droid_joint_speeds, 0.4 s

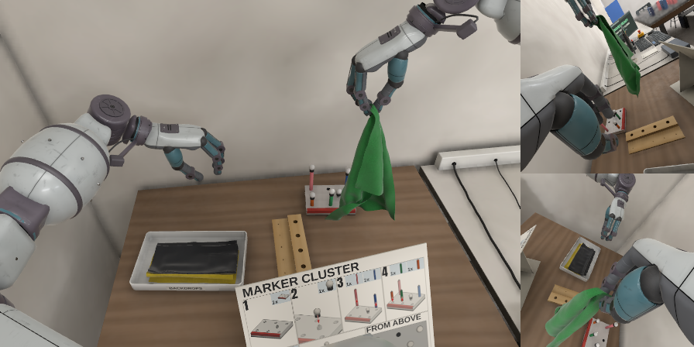R joints 116 54 -88 107 110 -63 -17, 641 -129 501, -1 -1 -100, 34 94 -1, 0, tips 22 51 152, 31 69 154, 6 67 153. L joints 92 55 -78 81 135 -69 -76, 724 243 346, 0 -32 -95, 0 95 -32, 27, tips 21 -34 153, 30 -82 154, 6 -82 155. Torso joints 531. Base. Camera 28 240 931, 73 -14 -66, -24 -97 -6

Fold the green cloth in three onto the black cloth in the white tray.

[0.02, -0.05, -0.01, -0.01, -0.01, 0.02, 0.04, 1.00, 0.000, 0.000, 0.000, 0.000, 0.000, 0.000, 0.000, 0.000, 0.000, 0.01, 0.00, 0.01, 0.03, 0.01, 0.03, 0.04, 0.76, 0.000, 0.000, 0.000, 0.000, 0.000, 0.000, 0.000, 0.000, 0.000, -0.003, 0.000, 0.000, 0.000]
